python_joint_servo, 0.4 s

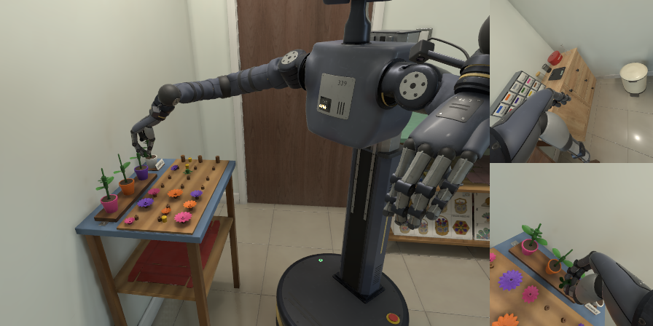R joints 53 65 -51 100 41 -81 66, 577 -435 173, 3 -2 -100, 81 -58 3, 5, tips 15 38 124, 24 59 125, 6 56 126, -10 43 56, -22 42 51. L joints 18 74 23 117 78 -100 21, 423 440 360, 0 0 -100, -100 0 0, 96, tips 15 12 123, 21 -106 124, 4 -106 125, -13 -107 122, -28 -104 102. Torso joints 673. Base. Camera 803 624 588, -46 -78 -43, -85 53 -5
right.servo_j([0.923, 1.128, -0.888, 1.752, 0.707, -1.412, 1.149])
right.gripper.move(0.005)
right.move_thumb(0.015, 0.038, 0.124)
right.move_index(0.024, 0.059, 0.125)
right.move_middle(0.006, 0.056, 0.126)
right.move_ring(-0.010, 0.043, 0.056)
right.move_little(-0.022, 0.042, 0.051)
left.servo_j([0.306, 1.292, 0.408, 2.049, 1.361, -1.739, 0.358])
left.gripper.move(0.096)
left.move_thumb(0.015, 0.012, 0.123)
left.move_index(0.021, -0.106, 0.124)
left.move_middle(0.004, -0.106, 0.125)
left.move_ring(-0.013, -0.107, 0.122)
left.move_little(-0.028, -0.104, 0.102)
torso.move(0.673)
base.move(0.000, 0.000, 0.000)

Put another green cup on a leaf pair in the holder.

right.servo_j([1.046, 1.069, -0.852, 1.531, 0.807, -1.333, 0.831])
right.gripper.move(0.000)
right.move_thumb(0.016, 0.048, 0.121)
right.move_index(0.022, 0.054, 0.123)
right.move_middle(0.006, 0.050, 0.123)
right.move_little(-0.021, 0.042, 0.051)
